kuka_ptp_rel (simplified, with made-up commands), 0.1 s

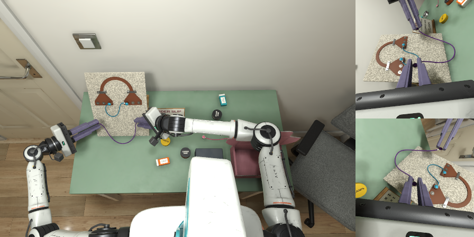R joints 83 6 -95 86 -116 42 -47, 513 198 146, 33 63 -71, 56 47 68, 14. L joints 1 54 10 81 -59 69 -134, 508 380 152, 57 -76 -31, -60 -13 -79, 14. Torso joints 397. Base. Camera 106 46 1165, 38 -1 -92, -3 -100 0

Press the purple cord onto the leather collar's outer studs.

R: PTP_REL {A1 0.39, A2 -0.24, A3 -0.06, A4 -0.79, A5 1.44, A6 0.00, A7 -2.38}
R: GRIP(0.4)
L: PTP_REL {A1 2.59, A2 -0.49, A3 -1.45, A4 -2.37, A5 -0.27, A6 1.46, A7 -2.19}
L: GRIP(0.0)
